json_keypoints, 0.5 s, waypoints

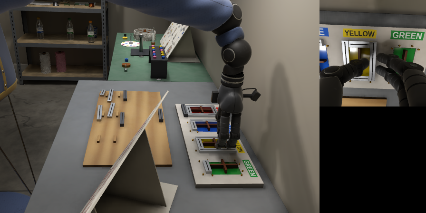R 964 -152 58, 0 1 -100, 16 -99 -1, 14, tips 0 -19 177, 15 17 178, -15 17 178. Base. Camera 855 -1009 561, -9 90 -43, 99 12 4
{"arm": {"points": [963.8, -152.6, 177.6, 960.9, -135.5, 57.7, 966.4, -168.5, 57.5], "thumb": [0.0, -19.0, 176.6], "index": [15.2, 17.1, 178.2], "middle": [-15.2, 16.9, 178.3]}, "base": [0.0, 0.0, 0.000]}

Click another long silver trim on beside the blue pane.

{"arm": {"points": [826.0, -77.9, 184.8, 832.4, -62.1, 64.8, 818.4, -93.3, 64.9], "thumb": [0.0, -19.3, 176.7], "index": [15.2, 16.9, 177.9], "middle": [-15.2, 16.8, 178.0]}, "base": [-0.1, 0.0, 0.000]}
